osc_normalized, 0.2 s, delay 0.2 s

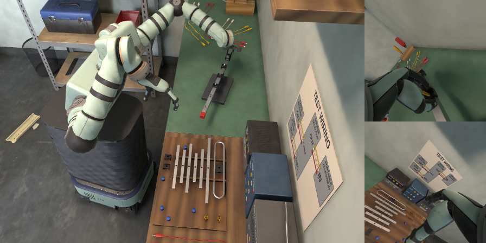R 483 -264 455, 0 0 -100, 100 0 0, 81, tips 13 -10 103, 18 89 104, 3 90 105. L 577 489 102, 2 2 -100, -2 -100 -2, 31, tips 12 -18 104, 18 -62 105, 4 -61 105. Base. Camera 750 -877 1134, -20 62 -76, 95 30 -1

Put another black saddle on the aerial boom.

[0.003, 0.002, -0.001, 0.000, 0.000, 0.000, -1.00, 0.000, 0.000, 0.000, 0.000, 0.000, 0.000, 0.000, 0.000, 0.000, 0.000, -0.003, 0.050, 0.000, 0.000, 0.000, 0.60, 0.002, -0.061, -0.013, 0.000, 0.035, -0.006, 0.003, 0.019, -0.006, 0.000, 0.000, 0.000]
